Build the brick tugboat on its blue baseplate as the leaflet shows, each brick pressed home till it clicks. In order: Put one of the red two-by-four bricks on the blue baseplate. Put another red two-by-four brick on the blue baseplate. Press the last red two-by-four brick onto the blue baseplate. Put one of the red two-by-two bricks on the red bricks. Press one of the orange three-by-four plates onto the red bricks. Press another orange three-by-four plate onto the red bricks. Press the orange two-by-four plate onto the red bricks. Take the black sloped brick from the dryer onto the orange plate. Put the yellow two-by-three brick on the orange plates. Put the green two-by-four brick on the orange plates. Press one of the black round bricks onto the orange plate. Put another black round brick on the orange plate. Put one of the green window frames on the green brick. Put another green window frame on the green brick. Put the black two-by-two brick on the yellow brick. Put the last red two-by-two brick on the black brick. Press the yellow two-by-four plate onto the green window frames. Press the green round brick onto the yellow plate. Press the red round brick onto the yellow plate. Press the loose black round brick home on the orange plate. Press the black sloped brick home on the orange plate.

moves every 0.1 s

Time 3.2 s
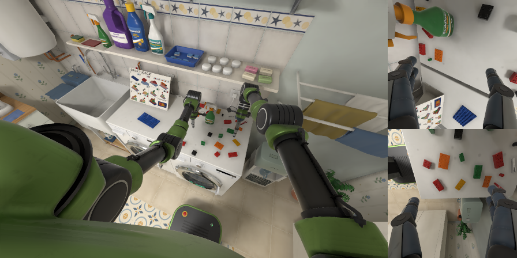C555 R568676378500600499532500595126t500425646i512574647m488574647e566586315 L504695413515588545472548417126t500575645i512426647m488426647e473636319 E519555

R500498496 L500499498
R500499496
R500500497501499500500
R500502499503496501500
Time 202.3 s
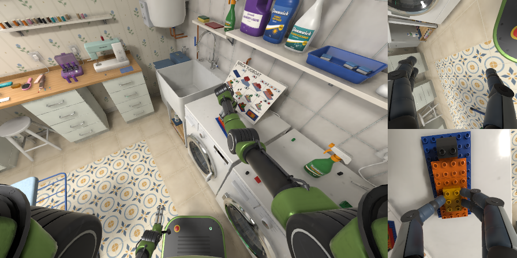C552 R558676408500599488405496469025t500479644i512521646m488521646e549616323 L446774273500570572500572430126t500575645i512426647m488426647e440650198 E500552

R500500498t500520492i500483495m500483494
Rt500507498i500494499m500494499
R500499498t500499500i500501500m500501500
R500498498t500498500i500502500m500502500
R500496498t500497500i500503500m500503500
R501491497t500497500i500504500m500504500
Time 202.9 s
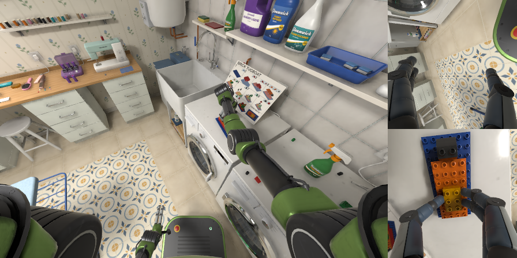C552 R558676408500599488405496469031t500476644i512524646m488524646e549616323 L446774273500570572500572430126t500575645i512426647m488426647e440650198 E500552

R508481491t500486500i500512500m500513500
R518473481500501500500t500479501i500520500m500520500
R533475465500505500500t500480501i500519500m500519500
R546484451501509500500
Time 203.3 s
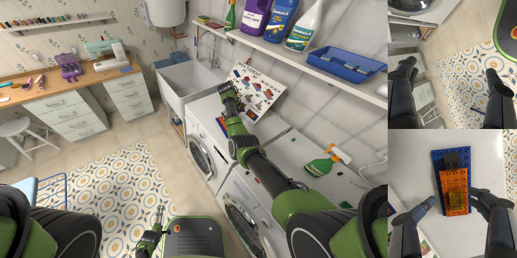C552 R563668403500599489405496471066t500458645i512540647m488541647e552623318 L446774273500570572500572430126t500575645i512426647m488426647e440650198 E500552

R555494441501513500500m500506500
R560499437501515500500i500503500
R560500436501516499500t500499500
R560501436503517498500
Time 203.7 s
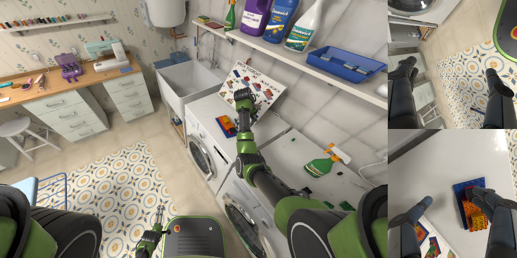C552 R579667386498600491401497484076t500453645i512546646m488546647e560639304 L446774273500570572500572430126t500575645i512426647m488426647e440650198 E500552

R559501436505517497500
R560502436506517496500
R559502436506517495500
R559502436506518495500
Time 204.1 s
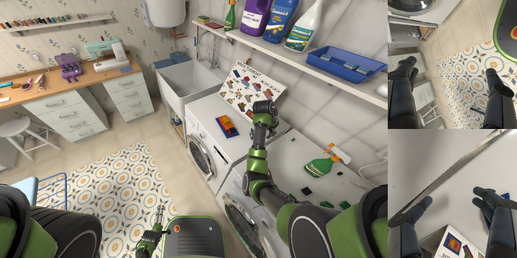C552 R602667362500600499400500506077t500452645i512547646m488546647e566649288 L446774273500570572500572430126t500575645i512426647m488426647e440650199 E500552

R559501436505519495500
R559501436504520495500
R559501436502521496500
R559501437502522496500
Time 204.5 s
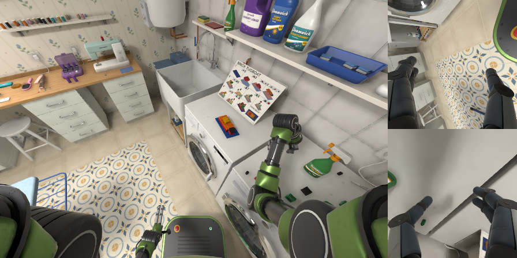C552 R622668341506600504404504528077t500452645i512547646m488546647e570655275 L446774274500570572500572430126t500575645i512426647m488426647e440650199 E500552

R559501437501523497500
R559501437501523498500
R559501437501523499500
R559501437500523500500
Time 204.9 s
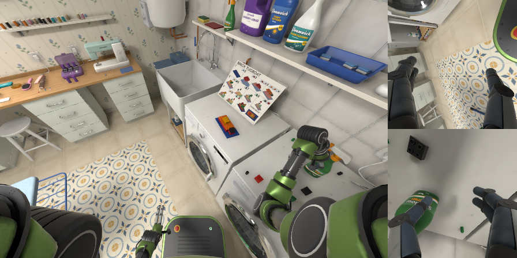C552 R642668320509600504415505553077t500452645i512547646m488546647e576656268 L446774274500570572500572430126t500575645i512426647m488426647e440650199 E500552

R559501438500522500500
R559500438499522501500
R559500438499522502500
R558500438499521503500
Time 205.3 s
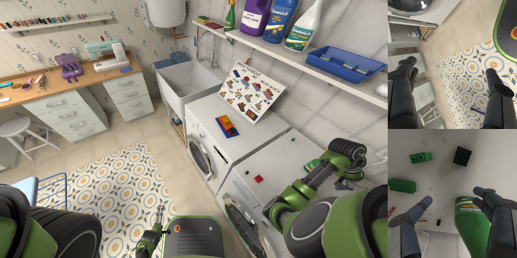C552 R660669302508600502429504571077t500452645i512547646m488546647e585654265 L445774274500569572500572431126t500575645i512426647m488426647e440650199 E500552

R556501441500520504500
R551503445500517505500
R543508455500513505500
R532512465500508504500
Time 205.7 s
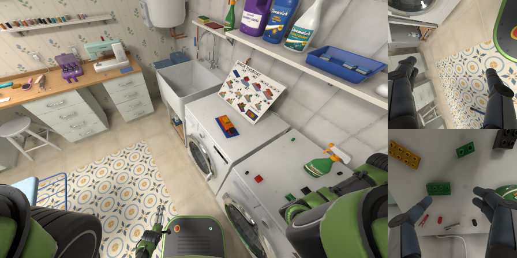C552 R680670280501600501449500586077t500452645i512547646m488546647e598649263 L445774274500569572500572431126t500575645i512426647m488426647e439650199 E500552

R519510479
R508505490
hold
hold
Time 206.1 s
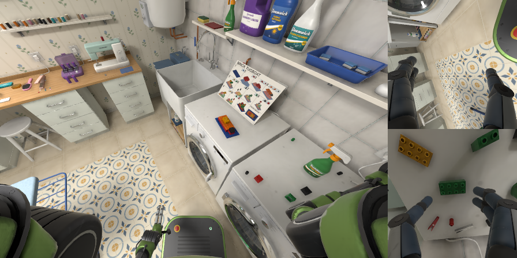C552 R685673275499600501451499587077t500452645i512547646m488546647e601648261 L445774274500569572500572431126t500575645i512426647m488426647e439650199 E500552

hold
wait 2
R498499500
R498499501
hold
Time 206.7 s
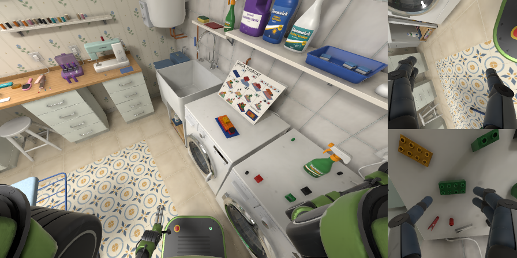C552 R685673275500600501451499587077t500452645i512547646m488546647e601648261 L445774274500569572500572431126t500575645i512426647m488426647e440650199 E500552

hold
hold
R498512499499501500500
R496523498
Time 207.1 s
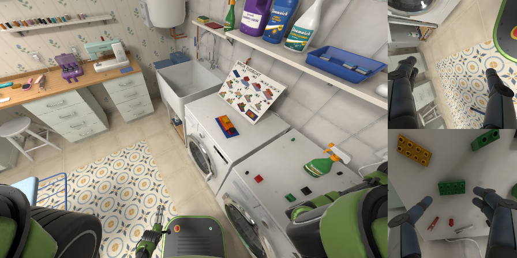C552 R685675275500600500452500588077t500452645i512547646m488546647e601648261 L445774274500569572500572431126t500575645i512426647m488426647e440650199 E500552

R496529498
R497524498
R499514499
hold
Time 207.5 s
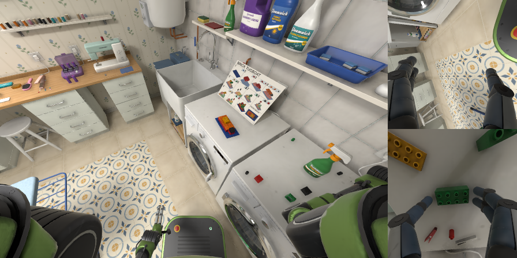C552 R684683275500600500452500588077t500452645i512547646m488546647e598649260 L445774274500569572500572431126t500575645i512426647m488426647e440650199 E500552

R499501500
hold
hold
Rt500504500i500496500m500496500
Rt500512500i500488500m500488500
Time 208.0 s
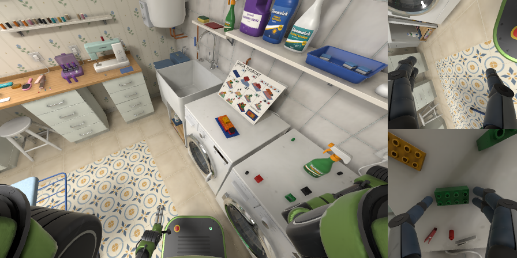C552 R684683275500600500452500588074t500454645i512545646m488545647e598650260 L445774274500569572500572431126t500575645i512426647m488426647e440650199 E500552

Rt500512500i500488500
Rt500511500i500488500m500489500
Rt500507499i500495499m500495499
Rt500519496i500487498m500487498
Rt500530491i500479495m500478495
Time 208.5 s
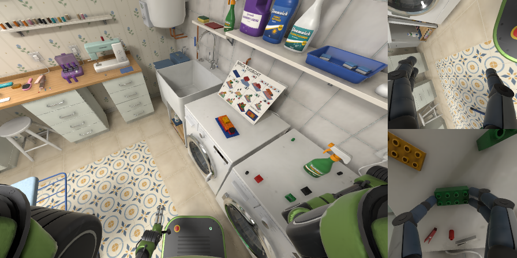C552 R684683275500600500452500588059t500462645i512538646m488538647e598650260 L445774274500569572500572431126t500575645i512426647m488426647e440650199 E500552

Ri500478495
R499498499t500530491i500475494m500475494
R499496499m500474494
R499491499
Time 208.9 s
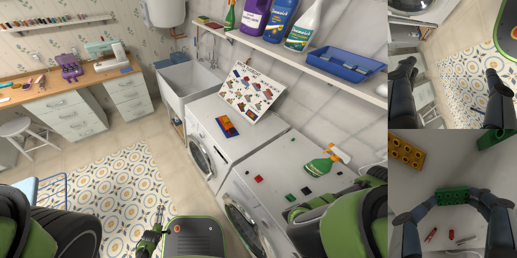C552 R684683275500600500452500588057t500464645i512538646m488538647e598650260 L445774274500569572500572431126t500575645i512426647m488426647e440650199 E500552

R499485500
R500479500
R500474500
R499472499
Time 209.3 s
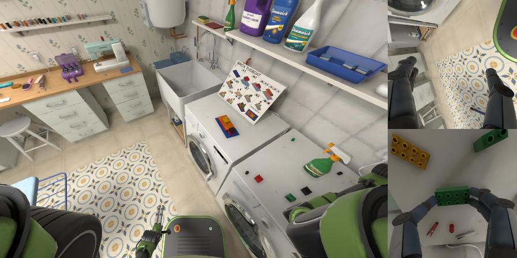C552 R684677275500600500452500588057t500464645i512538646m488538647e600649261 L445774274500569572500572431126t500575645i512426647m488426647e440650199 E500552

R499478499
hold
hold
hold
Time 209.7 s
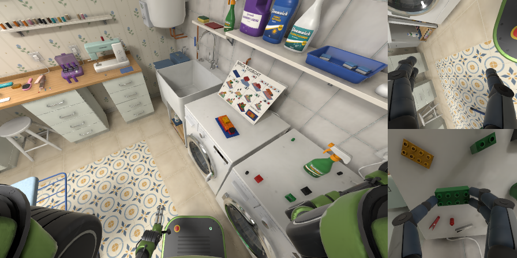C552 R684672275500600500452500588057t500464645i512538646m488538647e601648261 L445774274500569572500572431126t500575645i512426647m488426647e440650199 E500552

hold
R486496513500498497500
R472493528500495495500
R455491544500490493500
R445492553500485493500
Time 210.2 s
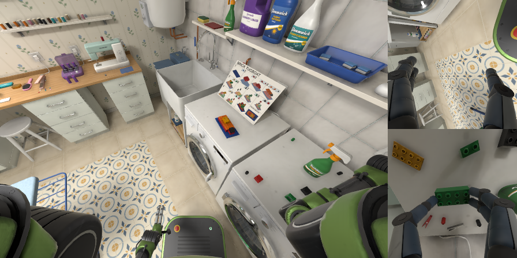C552 R677670282504600500448502585057t500464645i512538646m488538647e595651263 L445774274500569572500572431126t500575645i512426647m488426647e439650199 E500552

R440493558500481494500
R438494561500478495500
R438494561501477496500
R437495562501476498500
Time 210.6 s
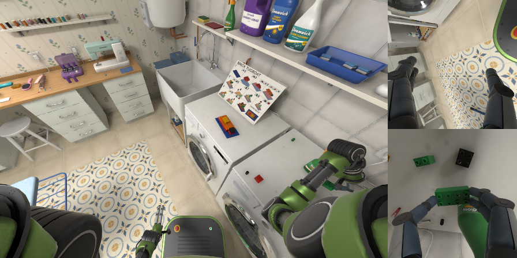C552 R657668303512599502429507571057t500464645i512538646m488538647e581655265 L445774274500570572500572430126t500575645i512426647m488426647e440650199 E500552

R437495562501476499500
R437495562501476500500
R438494562500476501500
R438494562500476501500
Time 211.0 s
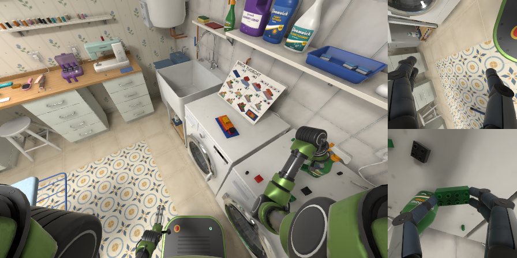C552 R636666324512599505413508548057t500464645i512538646m488538647e572657268 L445774274500570572500572430126t500575645i512426647m488426647e440650199 E500552

R439494562500476502500
R438495562499476503500
R439494563498476504500
R438494563497477505500
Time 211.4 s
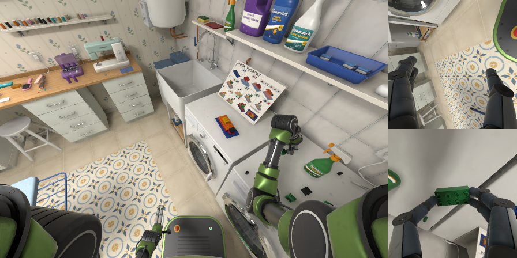C552 R615665345508599506403507522057t500464645i512538646m488538647e568655276 L445774274500570572500572430126t500575645i512426647m488426647e440650199 E500552

R439494563497478505500
R438494563496480506500
R439494563496481505500
R438493563496482505500
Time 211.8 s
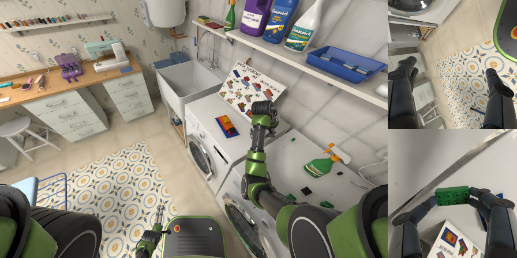C552 R594663366502600502400502498057t500464645i512538646m488538647e563649290 L446774273500570572500572430126t500575645i512426647m488426647e440650199 E500552

R438493562497482503500
R439494562499482502500
R442497559500483501500
R447502554501485501500
